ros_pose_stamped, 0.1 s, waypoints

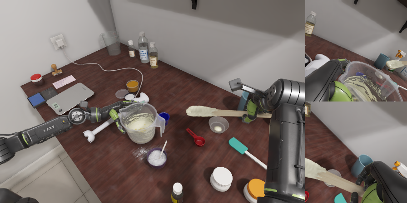R 380 -656 192, 7 14 -99, 91 -41 1, 8, tips 17 31 107, 18 62 108, 7 46 63, -10 43 56, -22 42 51. L 476 -267 90, -38 -85 -38, -88 45 -13, 96, tips 15 23 117, 21 -118 117, 4 -117 119, -13 -112 119, -29 -110 99. Camera -7 -397 648, 72 6 -69, 1 -100 -8
right_pose: {position: {x: 0.3801, y: -0.6565, z: 0.1916}, orientation: {x: -0.836, y: -0.542, z: -0.068, w: 0.037}}
right_gripper: {position: 0.0077}
right_thumb: {thumb_x: 0.0174, thumb_y: 0.0308, thumb_z: 0.1069}
right_index: {index_x: 0.0178, index_y: 0.0616, index_z: 0.1081}
right_middle: {middle_x: 0.0067, middle_y: 0.0455, middle_z: 0.0627}
right_ring: {ring_x: -0.0100, ring_y: 0.0428, ring_z: 0.0558}
right_little: {little_x: -0.0220, little_y: 0.0420, little_z: 0.0511}
left_pose: {position: {x: 0.4765, y: -0.2669, z: 0.0902}, orientation: {x: 0.401, y: -0.726, z: 0.336, w: 0.447}}
left_gripper: {position: 0.0960}
left_thumb: {thumb_x: 0.0152, thumb_y: 0.0227, thumb_z: 0.1174}
left_index: {index_x: 0.0207, index_y: -0.1184, index_z: 0.1168}
left_middle: {middle_x: 0.0039, middle_y: -0.1167, middle_z: 0.1186}
left_ring: {ring_x: -0.0129, ring_y: -0.1123, ring_z: 0.1190}
left_little: {little_x: -0.0286, little_y: -0.1098, little_z: 0.0986}

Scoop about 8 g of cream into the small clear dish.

right_pose: {position: {x: 0.3651, y: -0.7140, z: 0.1695}, orientation: {x: -0.873, y: -0.486, z: -0.036, w: 0.017}}
right_gripper: {position: 0.0000}
right_thumb: {thumb_x: 0.0178, thumb_y: 0.0374, thumb_z: 0.1023}
right_index: {index_x: 0.0190, index_y: 0.0551, index_z: 0.1055}
right_middle: {middle_x: 0.0067, middle_y: 0.0446, middle_z: 0.0635}
right_ring: {ring_x: -0.0101, ring_y: 0.0430, ring_z: 0.0554}
right_little: {little_x: -0.0216, little_y: 0.0420, little_z: 0.0512}
left_pose: {position: {x: 0.4767, y: -0.2666, z: 0.0902}, orientation: {x: 0.405, y: -0.727, z: 0.335, w: 0.442}}
left_thumb: {thumb_x: 0.0152, thumb_y: 0.0222, thumb_z: 0.1176}
left_index: {index_x: 0.0210, index_y: -0.1164, index_z: 0.1178}
left_middle: {middle_x: 0.0039, middle_y: -0.1163, middle_z: 0.1189}
left_ring: {ring_x: -0.0130, ring_y: -0.1123, ring_z: 0.1190}
left_little: {little_x: -0.0285, little_y: -0.1103, little_z: 0.0984}
